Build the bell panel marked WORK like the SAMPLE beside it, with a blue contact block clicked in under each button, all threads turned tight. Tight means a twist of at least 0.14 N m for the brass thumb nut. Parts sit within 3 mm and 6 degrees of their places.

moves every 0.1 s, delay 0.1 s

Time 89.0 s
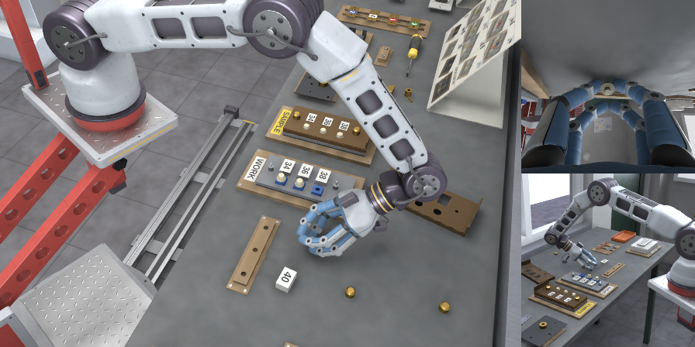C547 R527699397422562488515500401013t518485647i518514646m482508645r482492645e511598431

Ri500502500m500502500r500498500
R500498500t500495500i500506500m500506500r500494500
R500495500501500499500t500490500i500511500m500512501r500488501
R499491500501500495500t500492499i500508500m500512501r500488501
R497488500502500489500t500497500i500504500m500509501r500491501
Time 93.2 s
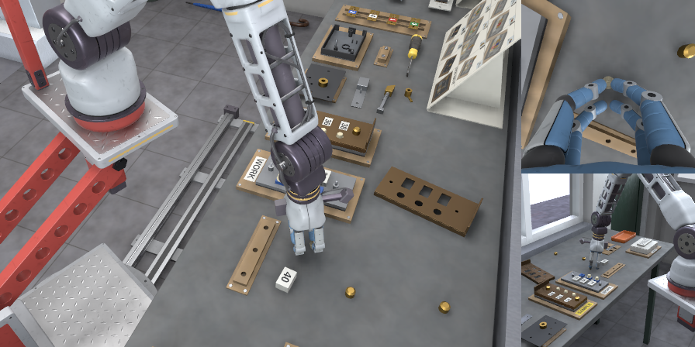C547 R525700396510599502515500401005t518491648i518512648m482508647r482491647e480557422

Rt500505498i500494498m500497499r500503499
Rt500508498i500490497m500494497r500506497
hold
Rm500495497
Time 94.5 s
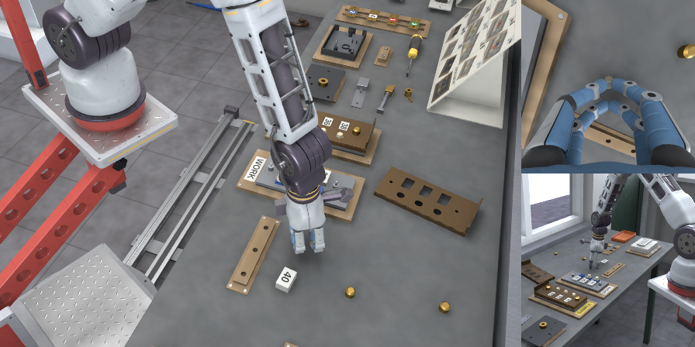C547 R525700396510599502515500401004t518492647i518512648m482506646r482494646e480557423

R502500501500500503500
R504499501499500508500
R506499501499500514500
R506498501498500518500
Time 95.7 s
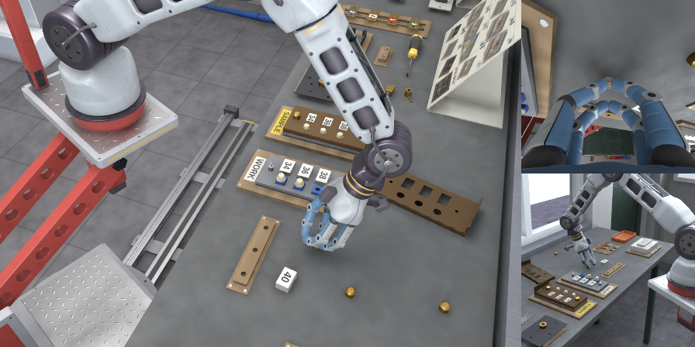C547 R530697397452587493515500401004t518492647i518512648m482506646r482494646e502578429

R506505502497499519500
R504504502498500518500
R504505501498500515500
R503504501499500510500i500488495
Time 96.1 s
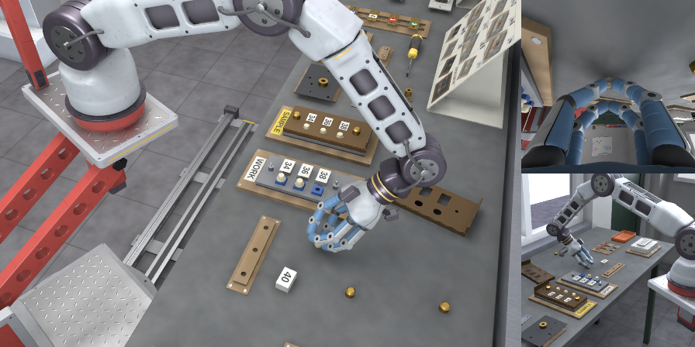C547 R532698397433574490515500401003t518493647i518512648m482506646r482494646e508590431

R503502501499500505500t500504499i500494498
R502502500500500502500t500504498
Rm500494498
R500500500t500504498r500505498
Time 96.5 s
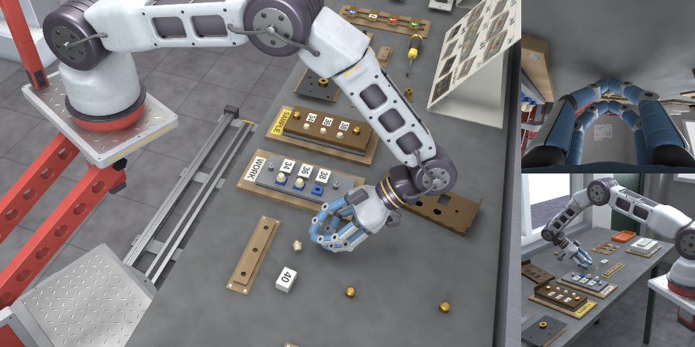C547 R533699397427567489515500401000t518495646i518507646m482506646r482494646e511598431

hold
Rt500503499i500495498m500496498r500504498
hold
hold
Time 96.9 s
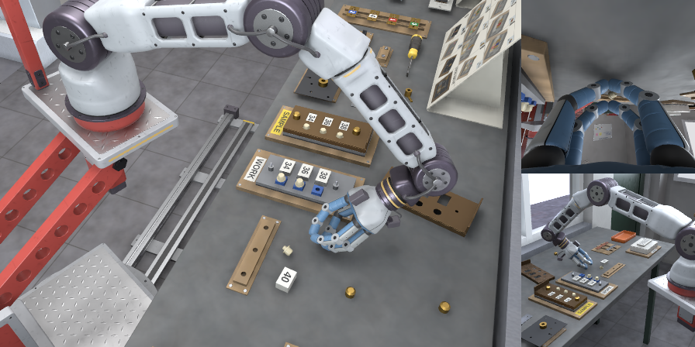C547 R533699397427567489515500401000t518495646i518507646m482506646r482494646e511598431

hold
Ri500496498r500503498
hold
hold
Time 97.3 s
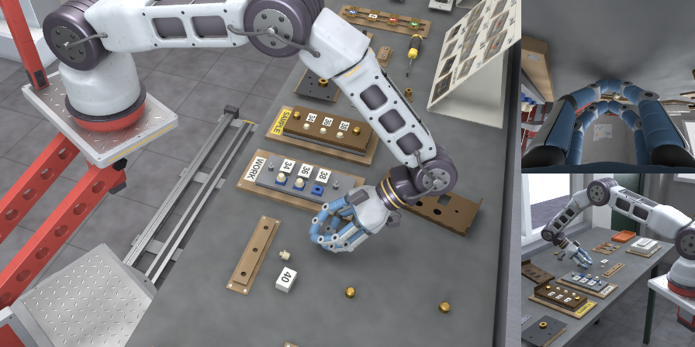C547 R533699397427567489515500401000t518495646i518507646m482506646r482493646e511598431

Rm500497499
Rt500502499r500504499
R500500500500499500500
R498495499500492498500
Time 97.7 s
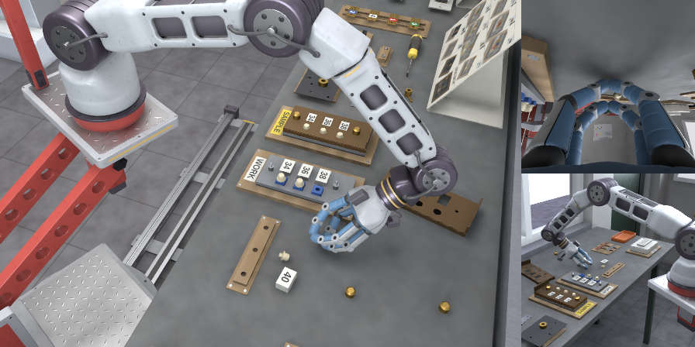C547 R533699397427567489515500401000t518495646i518507646m482506646r482493646e511598431

R494489498501482495500
R490483496503470491500
R487481494505460489500i500496498
R486483493507453488500t500500499i500499499m500499499r500501499
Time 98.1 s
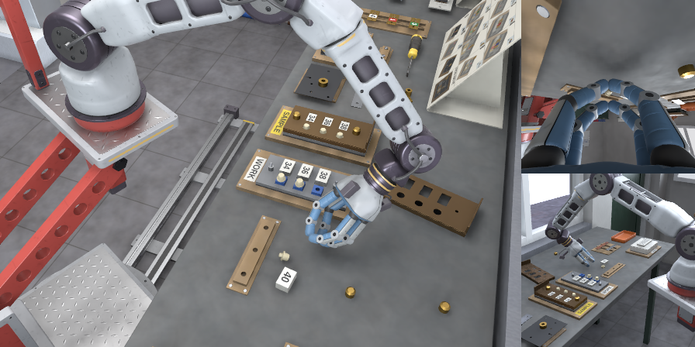C547 R530693395443575466552500414000t518494646i518507646m482506646r482493646e505578437

R486490492509451489500t500493500i500505500m500505500r500495500
R486496492512450491500t500488500i500510500m500510500r500490500
R487499492513450493500i500510501m500511501r500490501
R488501492514451495500m500508501
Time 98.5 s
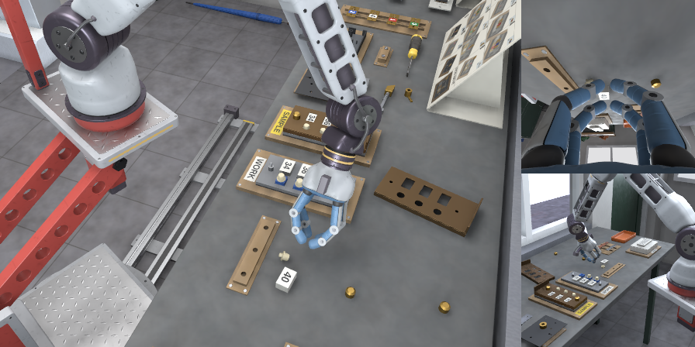C547 R525691391484587453595500469015t518484646i518515646m482514646r482486646e490557439

R489502493515452498500
R492501494512460500500i500501500m500501500
R496500495508472500500
R497500497506480501500
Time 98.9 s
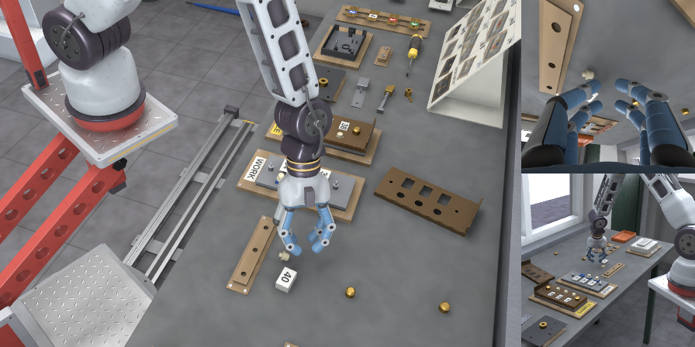C547 R523692389508594466597500524020t518482646i518518647m482518647r482483647e479551432

R497500497505481501500
R497500497505481502500
R497501496504481502500
R498501497504481502500
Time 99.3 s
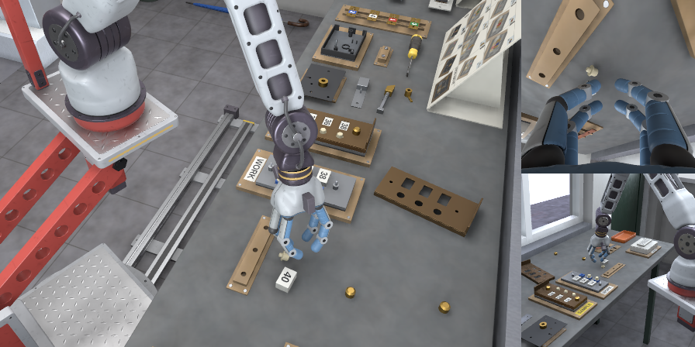C547 R521692388513596476587500549020t518482646i518518647m482518647r482483647e476550428

R497501498504481503500
R497501498504481504500
R496502498504481504500
R497503498504479504500
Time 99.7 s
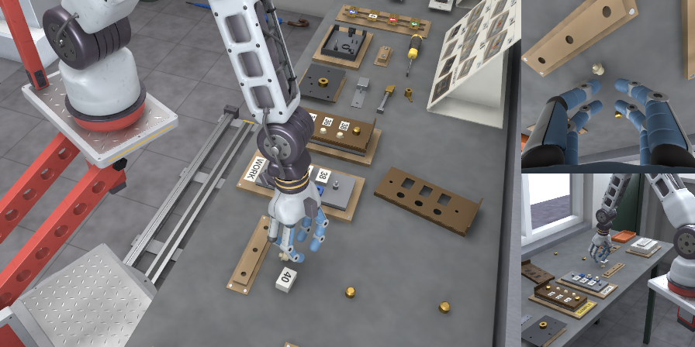C547 R520693387514598486572500570020t518482646i518518647m482518647r482483647e474550425

R496505499505472506500
R495507499505469508500
R496507500504478506500
R498505500502489503500
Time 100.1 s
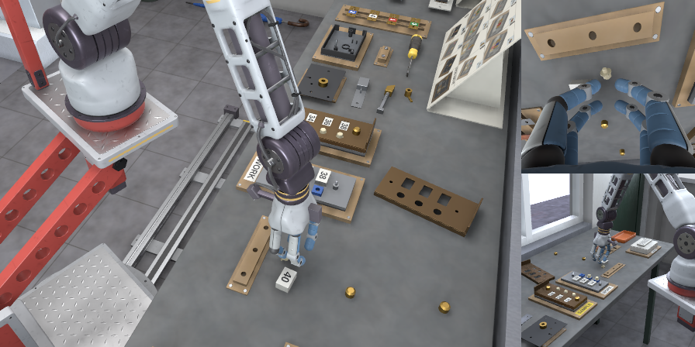C547 R519695387509600496544500590020t518482646i518518647m482518647r482483647e474552422

hold
R500502500
hold
hold
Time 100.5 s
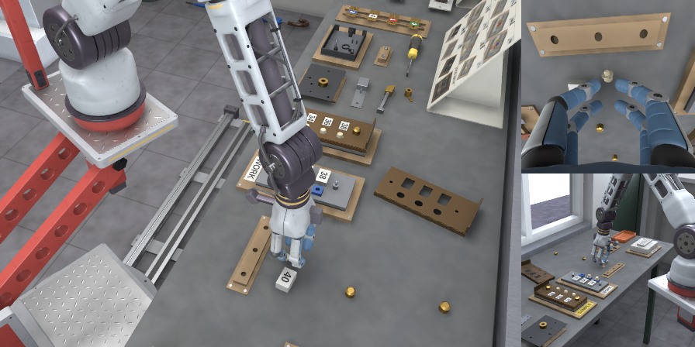C547 R518696387508600497540500592020t518482646i518518647m482518647r482483647e475554421

hold
R501506500
R502512501
R502514501
R501511501
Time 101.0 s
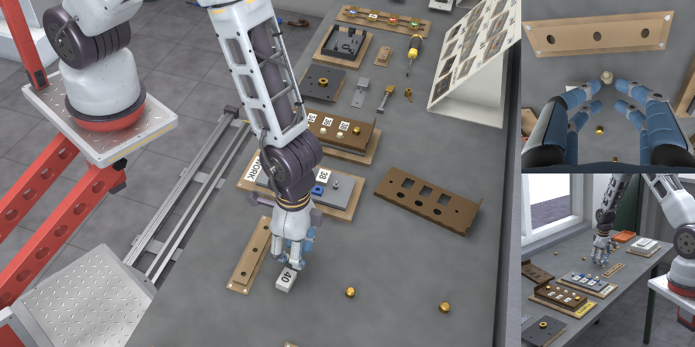C547 R519698388508600497540500592020t518482646i518518647m482518647r482483647e476555420

R501508504
R502504506
R502503504
R501503501
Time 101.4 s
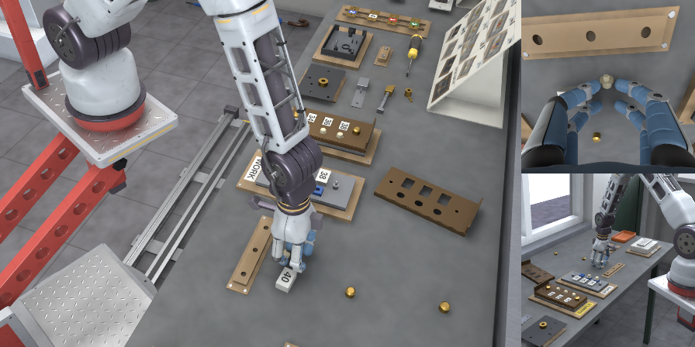C547 R520702389508600497540500592020t518482646i518518647m482518647r482483647e479558419

hold
hold
Rt500501500i500498500m500498500r500502500
Rt500504500i500495500m500495500r500505500
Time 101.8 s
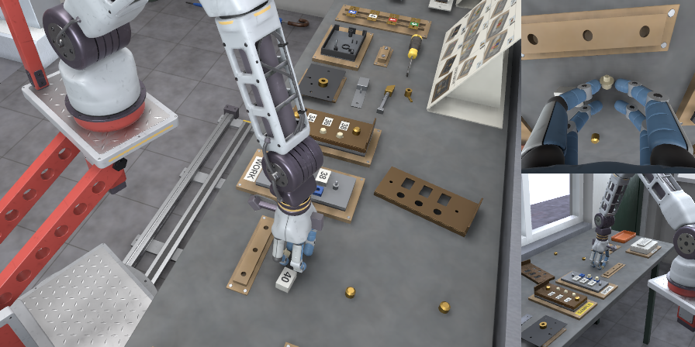C547 R520702389508600497540500592019t518482646i518518647m482518647r482483647e479558419

R500501499r500505500
Rt500504500i500495500m500495500r500505500
Rt500502500i500499500m500495500r500504500
Rt500502499i500495498m500496498r500504498
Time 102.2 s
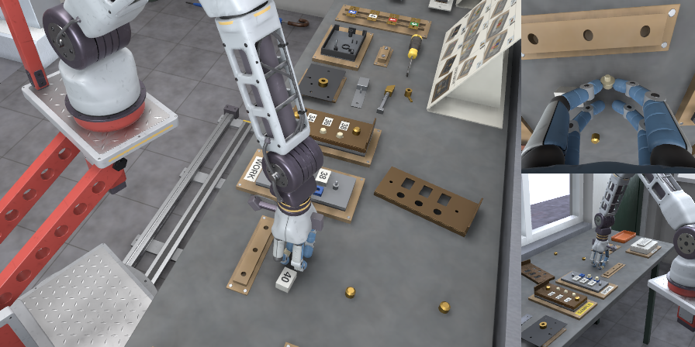C547 R520702389508600497540500592013t518486647i518515647m482512647r482488647e479558419

Rt500506498i500489496m500492496r500508496
Rt500508496i500486494m500490494r500511494
Rm500492496r500509496
Rt500509496i500487495m500493497r500508497
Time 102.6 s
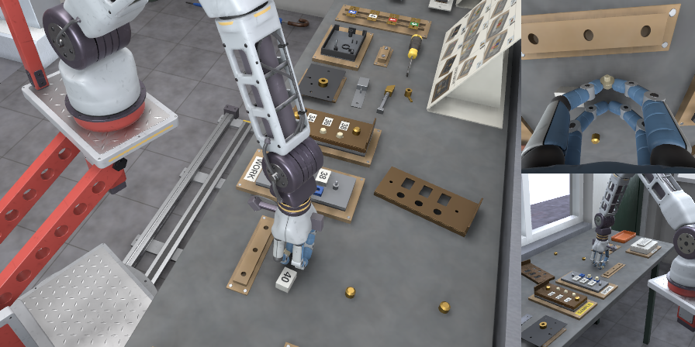C547 R520703389508600497540500592010t518487646i518513646m482506644r482494644e479558419

Rt500509497
hold
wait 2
R500493496499503499500
R500485490498507497500
